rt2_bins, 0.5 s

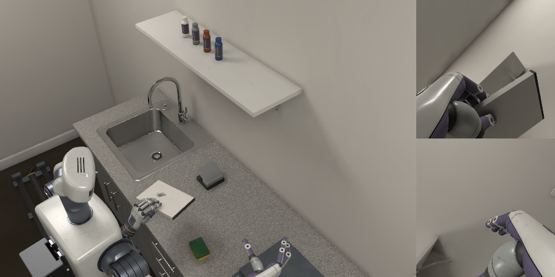R 405 -466 541, 65 75 11, 75 -66 -2, 96, tips 15 -12 123, 21 106 124, 4 106 125, -13 107 122, -28 104 102. L 378 96 223, 99 -9 5, 6 14 -99, 5, tips 17 -37 123, 22 -59 126, 3 -55 125, -12 -54 120, -25 -52 109. Base. Camera -139 -885 1572, 47 57 -67, 74 -67 -4

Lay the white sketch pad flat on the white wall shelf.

0 128 128 128 128 128 128 0 128 128 128 128 128 128 128 128 128 128 128 128 128 128 128 163 98 209 141 113 168 255 128 128 128 128 128 128 128 128 128 128 128 128 127 126 128 128 128 128
